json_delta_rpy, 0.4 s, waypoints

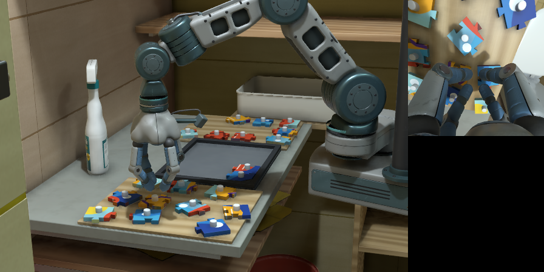R 378 453 85, -1 -1 -100, 28 96 -2, 23, tips 0 -21 157, 21 0 157, 0 21 157, -22 0 157. Base. Camera -466 1528 614, 53 -79 -30, -83 -55 -2

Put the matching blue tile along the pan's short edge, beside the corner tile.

{"arm": {"position": {"x": 5.0, "y": 38.4, "z": -2.9}, "rotation": {"roll": 0.6, "pitch": -0.4, "yaw": 1.5}, "thumb": {"thumb_x": 0.0, "thumb_y": -0.9, "thumb_z": 0.2}, "index": {"index_x": 0.7, "index_y": 0.0, "index_z": -0.9}, "middle": {"middle_x": 0.0, "middle_y": 1.8, "middle_z": -0.1}, "ring": {"ring_x": -0.5, "ring_y": 0.0, "ring_z": 0.0}}, "base": {"forward": 0.1, "left": 0.0, "turn_left": 0.0}}
